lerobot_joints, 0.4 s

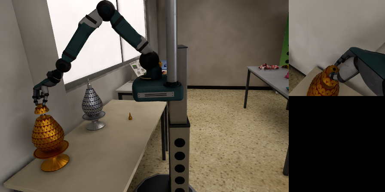R joints -18 32 109 -5 33, 633 214 377, 8 37 -93, 99 -14 3, 14, tips 15 26 124, 15 65 125, 7 44 64. Torso joints 783. Base. Camera -9 1052 677, 10 -94 -31, -99 -8 -6
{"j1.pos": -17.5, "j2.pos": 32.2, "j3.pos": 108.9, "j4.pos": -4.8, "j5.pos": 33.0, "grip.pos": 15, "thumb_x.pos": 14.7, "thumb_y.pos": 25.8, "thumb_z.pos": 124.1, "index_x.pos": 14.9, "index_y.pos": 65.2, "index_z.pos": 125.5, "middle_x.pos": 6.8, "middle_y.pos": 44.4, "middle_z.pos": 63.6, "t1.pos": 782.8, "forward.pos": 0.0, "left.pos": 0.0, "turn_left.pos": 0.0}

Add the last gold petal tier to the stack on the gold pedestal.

{"j1.pos": -17.6, "j2.pos": 35.6, "j3.pos": 108.9, "j4.pos": -8.3, "j5.pos": 33.0, "grip.pos": 0, "thumb_x.pos": 15.0, "thumb_y.pos": 33.7, "thumb_z.pos": 122.3, "index_x.pos": 15.9, "index_y.pos": 57.0, "index_z.pos": 123.4, "middle_x.pos": 6.8, "middle_y.pos": 44.4, "middle_z.pos": 63.7, "t1.pos": 782.8, "forward.pos": 0.0, "left.pos": 0.0, "turn_left.pos": 0.0}
